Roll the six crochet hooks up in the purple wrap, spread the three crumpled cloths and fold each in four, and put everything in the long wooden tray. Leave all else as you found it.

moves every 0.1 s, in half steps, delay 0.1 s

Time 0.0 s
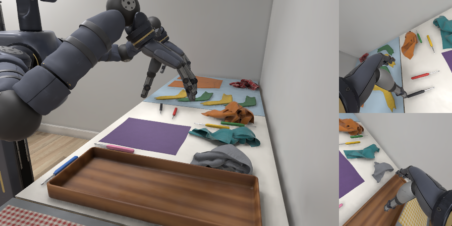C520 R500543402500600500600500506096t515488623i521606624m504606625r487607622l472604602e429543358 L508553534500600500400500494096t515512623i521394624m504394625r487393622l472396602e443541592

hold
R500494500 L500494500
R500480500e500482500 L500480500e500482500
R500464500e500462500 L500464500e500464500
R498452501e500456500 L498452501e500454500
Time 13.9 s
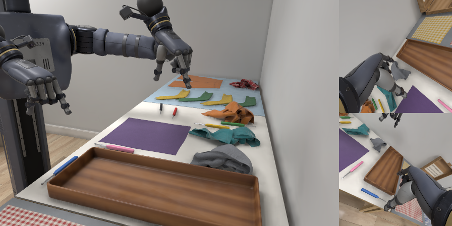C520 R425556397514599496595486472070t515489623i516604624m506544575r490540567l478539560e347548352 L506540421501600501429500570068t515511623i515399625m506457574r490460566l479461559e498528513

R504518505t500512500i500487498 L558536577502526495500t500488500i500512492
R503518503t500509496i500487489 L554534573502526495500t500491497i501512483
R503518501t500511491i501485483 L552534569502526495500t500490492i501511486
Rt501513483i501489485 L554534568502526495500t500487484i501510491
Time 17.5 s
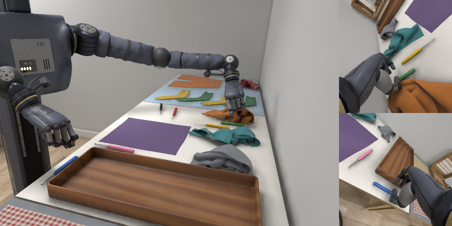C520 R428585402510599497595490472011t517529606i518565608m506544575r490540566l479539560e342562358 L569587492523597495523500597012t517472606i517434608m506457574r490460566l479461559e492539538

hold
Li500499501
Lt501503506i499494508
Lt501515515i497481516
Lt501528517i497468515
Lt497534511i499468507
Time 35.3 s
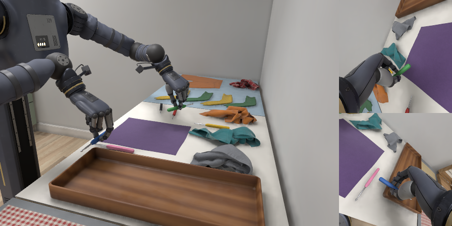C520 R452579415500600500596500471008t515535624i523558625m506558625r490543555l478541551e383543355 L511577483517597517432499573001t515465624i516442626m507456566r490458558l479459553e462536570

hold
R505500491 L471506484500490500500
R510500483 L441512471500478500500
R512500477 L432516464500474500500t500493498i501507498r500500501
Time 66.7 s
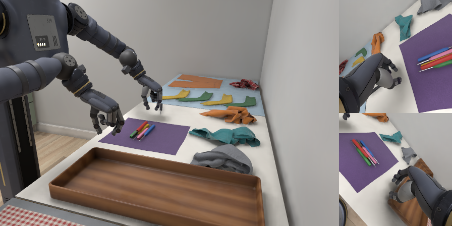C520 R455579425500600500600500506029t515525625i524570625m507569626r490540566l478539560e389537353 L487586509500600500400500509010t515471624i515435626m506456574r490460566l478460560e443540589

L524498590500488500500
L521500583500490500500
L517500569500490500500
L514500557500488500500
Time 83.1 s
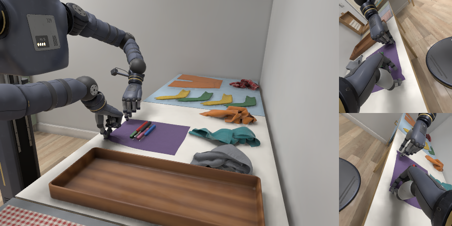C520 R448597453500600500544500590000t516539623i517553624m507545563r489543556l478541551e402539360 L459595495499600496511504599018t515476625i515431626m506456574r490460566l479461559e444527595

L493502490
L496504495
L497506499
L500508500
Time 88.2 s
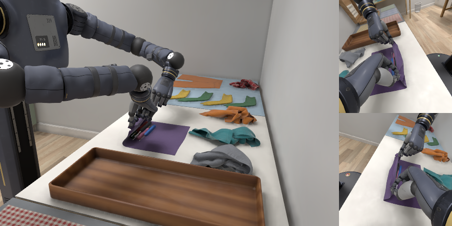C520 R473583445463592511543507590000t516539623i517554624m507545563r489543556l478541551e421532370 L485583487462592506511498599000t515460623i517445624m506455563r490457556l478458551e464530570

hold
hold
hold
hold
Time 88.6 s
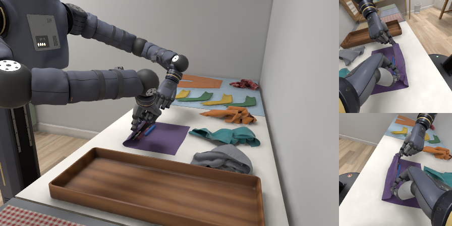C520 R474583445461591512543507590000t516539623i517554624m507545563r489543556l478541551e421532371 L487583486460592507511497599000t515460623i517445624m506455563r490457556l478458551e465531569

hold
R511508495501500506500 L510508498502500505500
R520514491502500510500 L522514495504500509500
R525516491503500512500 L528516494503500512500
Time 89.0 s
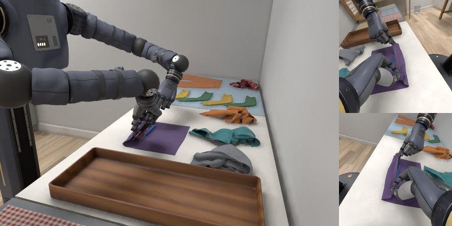C520 R476584444459590512543508590000t516539623i517554624m507545563r489543556l478541551e423533373 L488584486458590508511497599000t515460623i517445624m506455563r490457556l478458551e466532566

R525516491503500512500 L526516495503500512500
R521516493503500512500 L521516497505500511500
R516516493503500512500 L516516497505500511500
R513516494502500510500 L514516498504500509500
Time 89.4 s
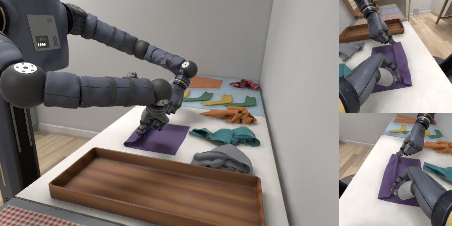C520 R481588443451586515542509590000t516539623i517554624m507545563r489543556l478541551e427534380 L493588485450586510511495599000t515460623i517445624m506455563r490457556l478458551e469534558

R513516494503500507500 L514516496503500507500
R511516495502500505500 L512514497502500505500
R509514496501500506500 L512514497502500505500
R509514496501500506500 L511514500502500505500
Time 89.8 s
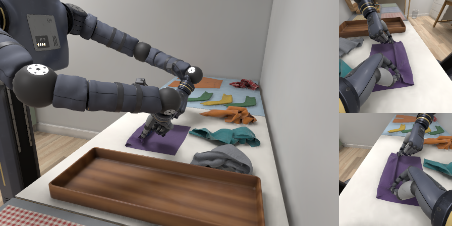C520 R483591442446582517542509590000t516539623i517554624m507545563r489543556l478541551e430536385 L495591484445583512512494599000t515459623i517445624m506455563r490457556l478458551e470535552

R509516496501500506500 L508516499502500505500
R505516498501498506500 L506516499502500505500
R503514497502500505500 L504514500502500505500
R501508497 L503508501
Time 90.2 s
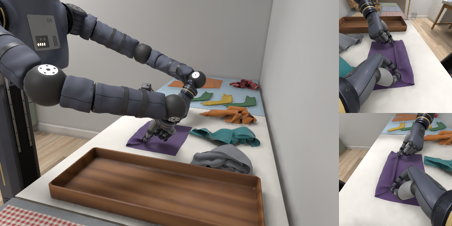C520 R485595442441579518541510591000t516539623i517554624m507545563r489543556l478541551e432537390 L497595484440579513512493599000t515459622i517445624m506455563r490457556l478458551e471536546

R501504497
L501500502
hold
hold
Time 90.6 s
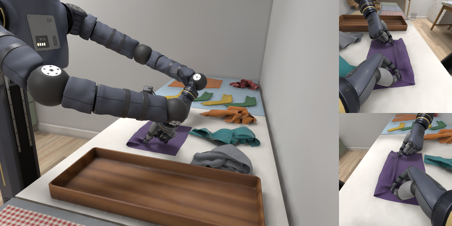C520 R485595442441579518542510590000t516539623i517554624m507545563r489543556l478541551e432537390 L497595484440579513512493599000t515459622i517445624m506455563r490457556l478458551e471536546

hold
hold
hold
hold
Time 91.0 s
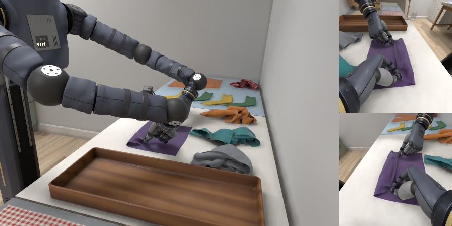C520 R485595442441579518542510590000t516539623i517554624m507545563r489543556l478541551e432537390 L497595484440579513512493599000t515459622i517445624m506455563r490457556l478458551e471536546

hold
hold
hold
R498500496 L502500504
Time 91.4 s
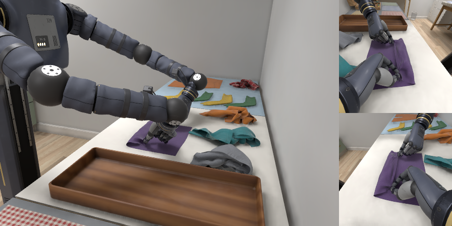C520 R485595442441579518542510590000t516539623i517554624m507545563r489543556l478541551e432537390 L497595484440579513512493599000t515459622i517445624m506455563r490457556l478458551e471536546

R498500495t501511496i502490496 L502502505t501490497i501512496
R497502493t501507498i501494498m500500502r500499502l500499501 L503502507t501494498i500508497m500500502r500501502l500501501
R498502490t500499500i499502500m500500504r500498505l501499503 L502500510t501503501i500499500m500501503r500501504l500501503
R498500490t499490502i498510501m500498508r501496507l501498507 L502500510t501511502i499491501m500501509r500504507l501503506
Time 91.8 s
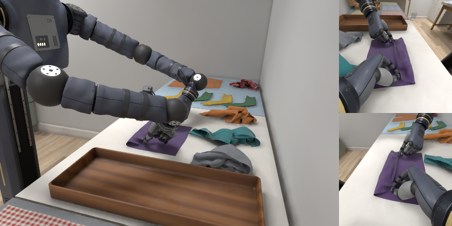C520 R485595441441579518541510590000t516540623i517554624m507545564r490543557l478541551e432537390 L498595484440579513512493599000t514459623i516444625m506455564r490457557l478459551e471536546

R499498492t499490502i498510502m500499509r500498507l501499505 L503498507t501510502i499492501m500501508r500502508l501502507
R502498490t500490501i499510501r500499505 L508498508t500511501i498490501
R506496489i499504500m500500502r500501503l500500502 L512496508t500504500i499497500m500501503
R506494489t500496500i500503500m499500502r500500502 L511494506t500504500i500497500m500500502l500500501
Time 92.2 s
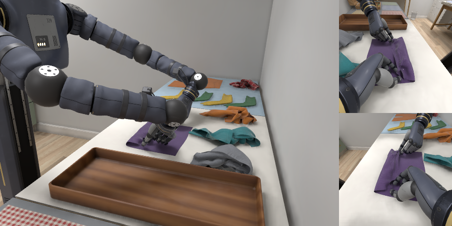C520 R485595438441579518541510590009t515530624i515564625m507543573r490540564l479539557e432537389 L499595487440579513512493599010t515470625i515436625m506456572r490460565l479461559e471536546

R504492489l500500502 L510492507r500500501
R500488491498500495500 L505488507498500495500
R497482493494500487500i500501500 L501482506497500488500i500499500
R494474496495500485500e481484456 L497474508495500485500
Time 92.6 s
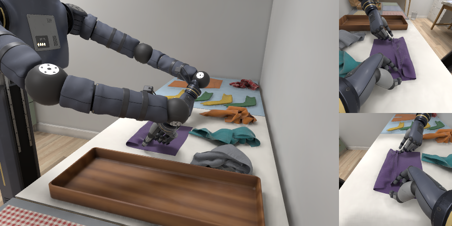C520 R486593436443581517542510590012t515527624i515566626m506543575r490540566l478539559e430535385 L501593488443581512512493599013t515473624i516434625m506456574r490460566l479461559e471535549

R492470497496500486500t500499500i500501500 L494470507495500485500t500501500i499499500
R492470497496500486500 L494470507496500486500
R491472495495500485500i499501500 L495472509495500485500
R488472492492506482500 L494472511498494481500i500499500e488480553
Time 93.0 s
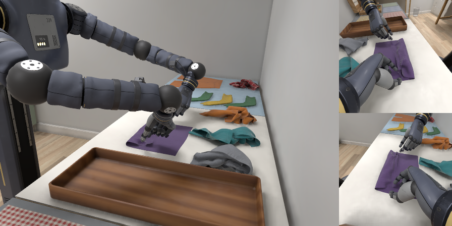C520 R484586435454588513543509590013t515526624i516567626m506543575r490540566l478539559e426532377 L500586490454588509511495599014t515474624i515433625m506456574r490460566l479461559e469532559

R482474493489512481500t500499500i499501500 L489474514499490478500t500501500e481476565
R473474492489514479500i500501500 L482474519500488476500i500499500
R468474492489514479500 L477476523502486475500i500499500
R466476491489514479500i500501500 L474476525502486475500
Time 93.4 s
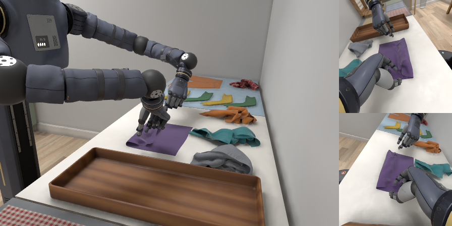C520 R480581433470595509553509584014t515526624i515567625m506543575r490540566l478539559e417528365 L497581493470595507501493600015t515474624i515433625m506456574r490460566l479461559e464527574

R464478492489514481500 L473478523501488478500
R476486495494508487500 L484486514499494487500
L495496504500498496500
L502502499500500500500
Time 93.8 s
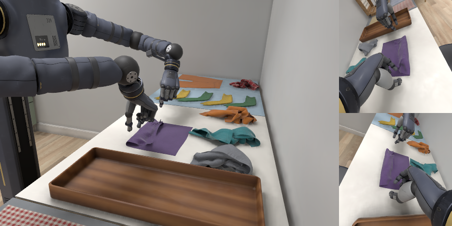C520 R475578432481598506559507580015t515526624i515568625m506543575r490540566l478539559e410526359 L494578497481598506494493600015t515474624i515432625m506456574r490460566l479461559e459524582

L502502499
hold
L498498501i500499500
Lt500504501i500494501m500500504r500500501
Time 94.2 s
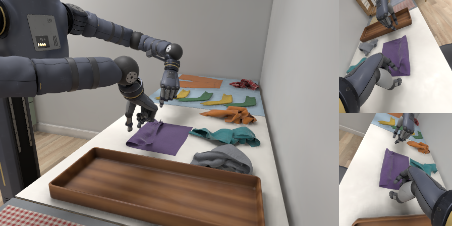C520 R475578432480598506559507581015t515526624i515568625m506543575r490540566l478539559e410526359 L494578497480598506495493600015t515474624i515432625m506456574r490460566l479461559e459524582

Lt500515502i500483502m499499520r500502512l501501504
Lt500528501i500471501m498478542r498488541l501499526
Lt500532498i505470498m496445545r497454554l497476546
Lt500524497i504480497m498446531r497436541l492442540
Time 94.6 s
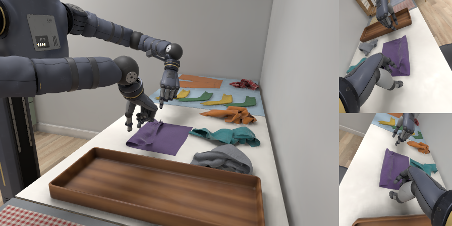C520 R475578432480598506559507581015t515526624i515568625m506543575r490540566l478539559e410526359 L494578497480598506495493600064t515500626i516404627m504437616r488450606l480461586e459524582

Li505490498m500462510r499445516l492440519
Lm501482500l496457498
Lm501491499r500489498l500484495
Lt500501500r500496499
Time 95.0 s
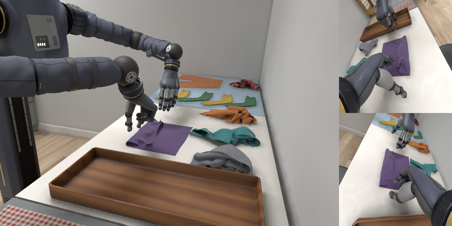C520 R475578432480598506559507581015t515526624i515568625m506543575r490540566l478539559e411526359 L494578497480598506495493600096t515511623i521395625m504397626r487396623l472400605e459524582

Lt500499501i500501501m500501500r500500499l500499499
R492498486498500496500 L495500493501492497500i500501500m500501500
R480498465498500490500 L489500481500480496500t500499500r500501500l499500500
R470496452497500488500e449482463 L486500473501474493500t500496501i500502501m500501500r500502500l500499499
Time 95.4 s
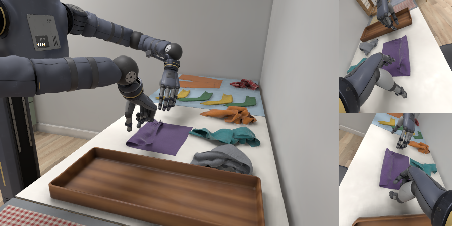C520 R474578430482598505559507581015t515526624i515568625m506543575r490540566l478539559e407525356 L494578496481598505490493599096t515511623i521397625m504396625r487395621l472400605e459524582

R469496448496500486500e445482465 L485500472501472493500t500497501r500501500l500499500
R471496449496500486500 L486500473501472493500t500497501i500503501r500504500
R470498452497500488500 L487502475501472493500t500493502i500505501m500501500r500505500l499500500
R469498450496500486500 L486504473499470494500t500497500i500502500m500504500r500504500l500501501
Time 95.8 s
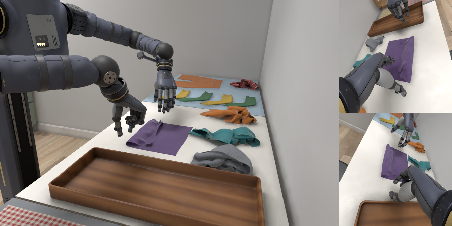C520 R467577417493600502560502580015t515526624i515568625m506543575r490540566l478539559e394522349 L491579489486599503467493594093t515506625i521400626m504397625r487399622l472400605e458524583

R471496449494500487500 L486504473499470494500t500497500i500503499m500505500r500504500
R479498463496500491500 L486504473501472493500i500502499m500505500r500503500l500502501
R491500484 L486504473501472493500t500501500i500499500m500501500r500504500l500503501
L489506474501472493500t500495501i500501501m500502500r500503500l500502501
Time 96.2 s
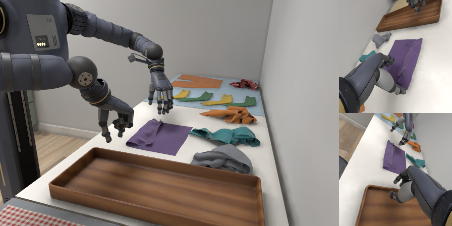C520 R463577409501600500560500580015t515526624i515568625m506543575r490540566l478539559e385520346 L488579483490600501449494586086t515503625i521404625m504402625r487403621l472403606e459526581

L490506476501472493500t500497500i500504500m500504500r500503500l500502501
L487506475501472493500i500503499m500505500r500503500e511518475
L487506475501470493500i500502499m500505500r500504500l500501501
L491506474501470493500t500498499i500504500m500505500r500504500l500502501
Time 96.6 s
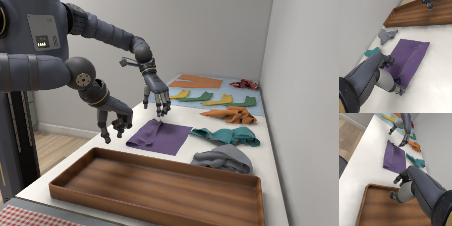C520 R463577409500600500560500580015t515526624i515568625m506543575r490540566l478539559e385520346 L485581477496600500429497571079t515500625i521406625m504406625r487407621l472406608e461531575

L491506474501472493500i500505500m500505500r500503500l500503501
L490506476499474494500t500497500l500502501
L490508476499476498500t500498500m500501500r500501500
L490512478500478500500t500492501i500504501m500502500r500501500
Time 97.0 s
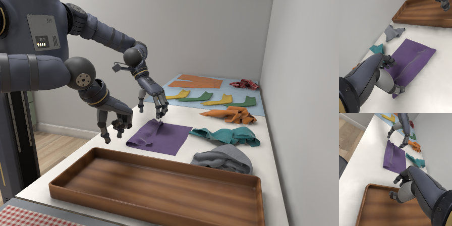C520 R463577409500600500560500580015t515526624i515568625m506543575r490540566l478539559e385520346 L484582473500600500418500557072t515498624i521411625m504411625r487410621l472409609e463537567

L492514477500480500500t500497500i500501500m500501500r500501500l500501500
L492516477500480500500t500497500i500503500m500502500r500501500
L492516477502478499500t500493500i500505500m500503500r500501500
L490518478502478499500t500499500i500501500m500501500r500501500
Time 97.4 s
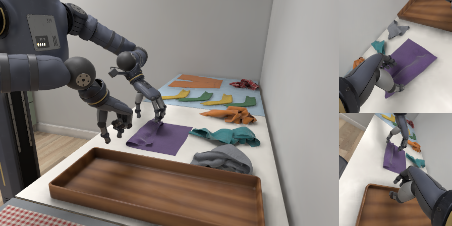C520 R463577409500600500560500580015t515526624i515568625m506543575r490540566l478539559e385520346 L482585468500600500410500543065t515493625i521414625m504412625r487411621l472410609e463543558

L492518477500478500500t500502500i500498500
L495514485500484500500
L497506493
R500498500
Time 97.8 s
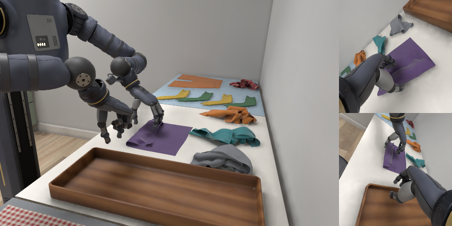C520 R463577409500600500560500580015t515526624i515568625m506543575r490540566l478539559e385520346 L481589464500600500405500530066t515493625i521413625m504413625r488412621l472410609e463547552

hold
hold
L500504500
L500510500499500498500
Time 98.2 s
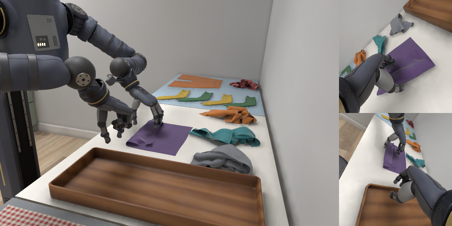C520 R463577409500600500560500580015t515526624i515568625m506543575r490540566l478539559e385520346 L481589464500600500405500530066t515494625i521413625m504413625r488412621l472410609e463547552

L499516503498500496500
L499518503498500496500e498500505
L498516501498500496500e497500503
L500516500
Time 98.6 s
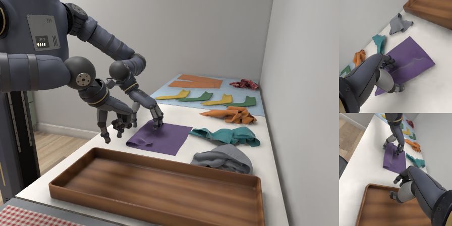C520 R463577409500600500560500580015t515526624i515568625m506543575r490540566l478539559e385520346 L481592464503600499405503530066t515494625i521413625m504413625r488412621l472410609e462548553

L500518500499500498500
L500516500498500496500
L500510500
hold
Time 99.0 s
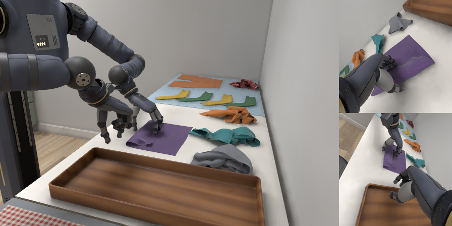C520 R463577409500600500560500580015t515526624i515568625m506543575r490540566l478539559e385520346 L481596464505600498405505530066t515494625i521413625m504413625r488412621l472410609e461549553

L498502501
Lt500497500i500503500m500502500r500503500l500503501
L500500500i500502500m500501500r500506500l500506501
Lt501492500i500504500m500503500r500506500
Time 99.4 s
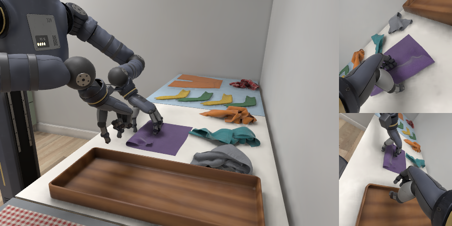C520 R463577409500600500560500580015t515526624i515568625m506543575r490540566l478539559e385520346 L481596464505600498405505530063t515492625i521414625m504414625r488414621l472413609e461550553

Lt501487499i500507500m500504500r500505500l500505500
Lt500493500i500505500r500504500l500503500
Lt500490499i500507500m500506500r500506500l500505500
Lt499502500i501500500m499500500r500501500l500501500
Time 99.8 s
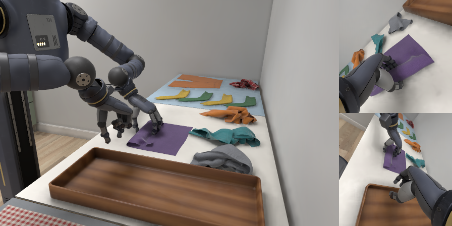C520 R463577409500600500560500580015t515526624i515568625m506543575r490540566l478539559e385520346 L481596464505600498405505530049t515483624i521420625m504419625r488421621l472419610e461550553

L498500501t499504500m500501500r500499500l500499500
L496500502t500501500i500501500r500501500l500501500
L495500502t500499500r500504500l500503500
L495500502t501493500i499504500m500502500l500504500
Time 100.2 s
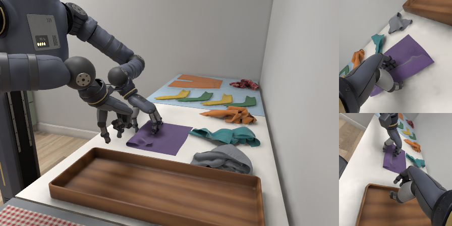C520 R463577409500600500560500580015t515526624i515568625m506543575r490540566l478539559e385520346 L480596464505600498405505530051t515485624i521420626m504419625r488421621l472420610e460550553

Lt500497500i500504500m500504500r500502500l500501500
L496502502t500497500i500502500m500501500r500503500l500503500
L494502501t500492498i500505499m500503499r500504500
L492502501t501486498i500508499m500504499
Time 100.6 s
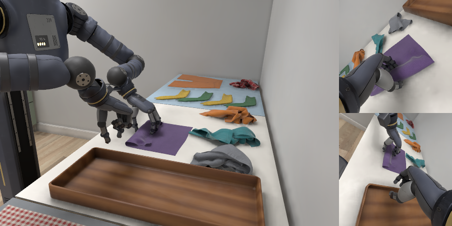C520 R463577409500600500560500580015t515526624i515568625m506543575r490540566l478539559e385520346 L480596464505600498405506530047t515483625i521422626m504421625r487424622l472423610e460550554

L492504501l500502500
hold
L495508502t500494499i500505499m500503500r500503500
Lr500503500l500501500
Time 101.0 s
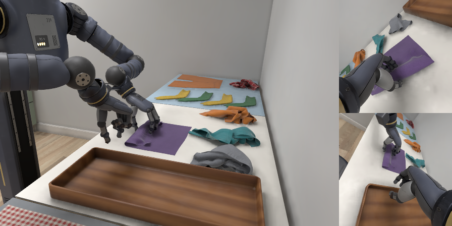C520 R463577409500600500560500580015t515526624i515568625m506543575r490540566l478539559e385520346 L479595464506600498405506530041t515479624i521423625m504422625r487426621l472426610e460550554

Lt500495499i500505500
hold
Ll500501500
hold
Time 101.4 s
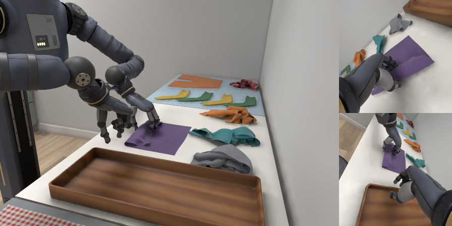C520 R463577409500600500560500580015t515526624i515568625m506543575r490540566l478539559e385520346 L479595464506600498405507530041t515479624i521424625m504423625r487428621l472426610e460550554

hold
hold
hold
hold
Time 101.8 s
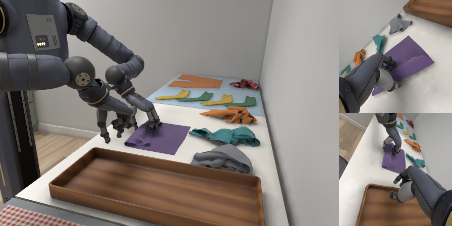C520 R463577409500600500560500580015t515526624i515568625m506543575r490540566l478539559e385520346 L479595464506600498405507530041t515479624i521424625m504423624r487429621l472427610e460550554

hold
hold
hold
hold
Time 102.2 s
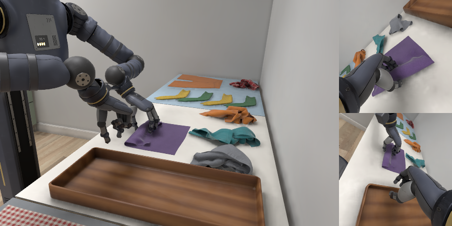C520 R463577409500600500560500580015t515526624i515568625m506543575r490540566l478539559e385520346 L479595464506600498405507530041t515479624i521424626m504423624r487429621l472427610e460550554

hold
hold
hold
hold
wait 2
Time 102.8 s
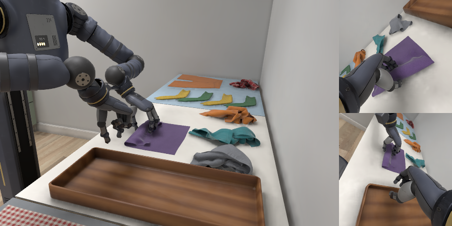C520 R463577409500600500560500580015t515526624i515568625m506543575r490540566l478539559e385520346 L479595464506600498405507530041t514479624i521424626m504423624r487429621l472427610e460550554

L499508503
L501504502t501498500i500502500m500501501r500498500l500498500
L503500501t501503500i500499500m500499501r500494500l500494500
L503494501t500507501i500496500m500497501r500492500l500492500
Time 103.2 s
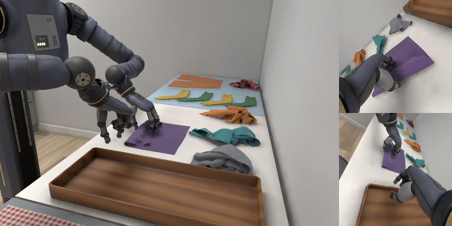C520 R463577409500600500560500580015t515526624i515568625m506543575r490540566l478539559e385520346 L479594464505600498405506530041t515479624i521424626m504423625r487425621l472423610e460550554

L504486500t500510501i499493500m500494501r500490500l501492500
L504478500t500505500i500497500m500498500r500496500l501496499
L504474500t500507500i500494500m500494500r500493500l501495500
L507474501500502500500
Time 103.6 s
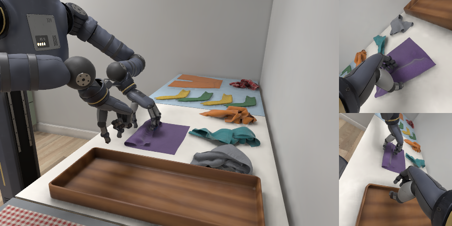C520 R463577409500600500560500580015t515526624i515568625m506543575r490540566l478539559e385520346 L480589464505600498405505530056t515488625i521418626m504417625r487417622l473415609e462548554

L510478502502514499500t500505500
L511482506503526501500l500498500e513468529
L516482511501532502500
L521484513501534502500
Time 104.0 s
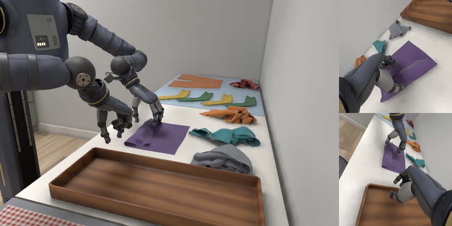C520 R463577409500600500560500580015t515526624i515568625m506543575r490540566l478539559e385520346 L483585466504600499412504548062t515492625i521415626m504415625r487414621l473412610e464542559

L526486515501534502500
L530486519502534504500
L535488524502534504500
L537490525501534502500
